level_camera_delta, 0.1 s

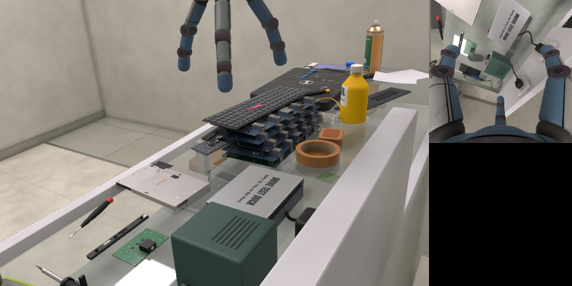R 12 121 535, 1 100 -1, 81 -1 -58, 142, tips 0 -82 147, 71 41 147, -71 41 147. Camera 400, -3 40 92, 100 7 0

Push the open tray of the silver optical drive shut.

R439500565500503500500
